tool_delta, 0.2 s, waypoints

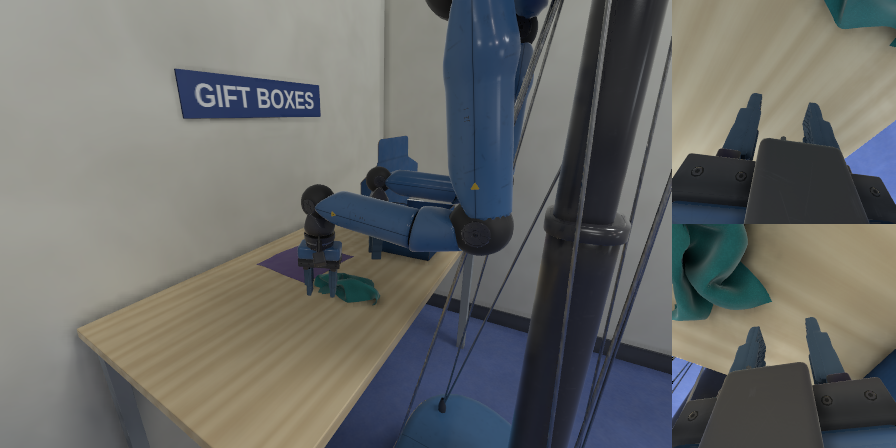R 104 384 888, -6 100 -2, -6 2 100, 44. L -50 383 670, -3 100 8, 99 4 -15, 45. Base. Camera 471, -1 31 95, 100 4 0

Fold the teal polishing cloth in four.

R503495506502500483497 L514524505499501511497 B500500500
